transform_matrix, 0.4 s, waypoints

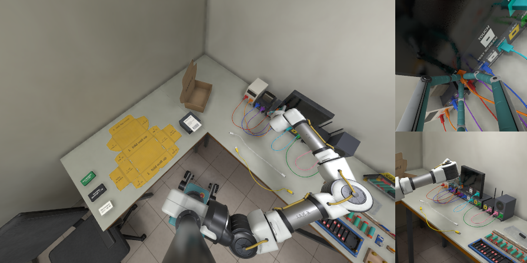R 824 -295 125, 76 -17 -63, -61 14 -78, 11, tips 0 -7 197, 11 7 197, -14 8 199. Base. Camera 162 16 930, 34 16 -93, 42 -91 -1
matrix: -0.223 -0.614 0.757 0.824 -0.975 0.139 -0.174 -0.295 0.002 -0.777 -0.630 0.125; gripper: 0.011; thumb: 0.000 -0.007 0.197; index: 0.011 0.007 0.197; middle: -0.014 0.008 0.199
base: 0.000 0.000 0.000

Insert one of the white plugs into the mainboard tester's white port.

matrix: -0.213 -0.616 0.758 0.794 -0.977 0.133 -0.166 -0.280 0.002 -0.776 -0.630 0.142; gripper: 0.012; index: 0.012 0.008 0.197; middle: -0.013 0.008 0.199
